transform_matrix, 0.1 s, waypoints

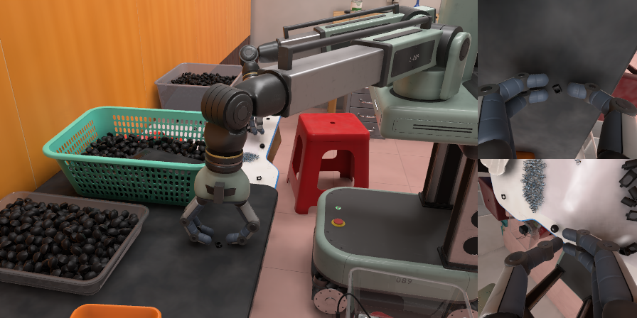R 487 122 49, -25 58 -78, 31 -71 -63, 0, tips 0 -1 141, 12 15 146, -12 15 146. L 455 758 91, 6 4 -100, -99 -8 -6, 22, tips 0 20 130, 12 -19 130, -12 -19 130. Camera 303 1322 540, 18 -88 -44, -98 -20 0
right matrix: 0.915 0.314 -0.253 0.487 0.403 -0.709 0.579 0.122 0.003 -0.631 -0.775 0.049; gripper: 0.000; thumb: 0.000 -0.001 0.141; index: 0.012 0.015 0.146; middle: -0.012 0.015 0.146
left matrix: 0.084 -0.995 0.061 0.455 -0.996 -0.081 0.044 0.758 -0.039 -0.064 -0.997 0.091; gripper: 0.022; thumb: 0.000 0.020 0.130; index: 0.012 -0.019 0.130; middle: -0.012 -0.019 0.130

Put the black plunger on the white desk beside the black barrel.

right matrix: 0.915 0.314 -0.253 0.487 0.403 -0.709 0.579 0.123 0.003 -0.631 -0.775 0.049; thumb: 0.000 0.000 0.141
left matrix: 0.070 -0.996 0.063 0.455 -0.997 -0.067 0.045 0.758 -0.041 -0.066 -0.997 0.088
